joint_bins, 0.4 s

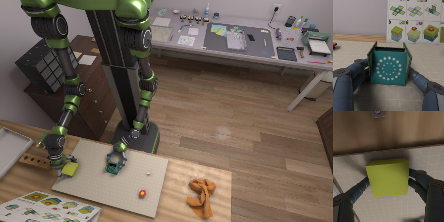R joints -8 7 81 -2 -47 -168, 571 -140 842, 0 10 -99, -100 2 0, 72, tips 0 -44 145, 12 45 146, -12 45 146. L joints -8 -17 74 115 -37 -32, 487 124 840, 97 0 -24, -2 -100 -5, 63, tips 0 41 145, 12 -39 147, -12 -39 147. Torso joints 742. Base. Camera 794 527 1940, -58 -13 -81, -22 98 0

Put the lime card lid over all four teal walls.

128 127 141 128 117 128 115 128 129 127 128 127 128 128 127 128 128 128 128 128 128 128 98 128 128 128 128 128 128 128 128 128 128 128 128 128
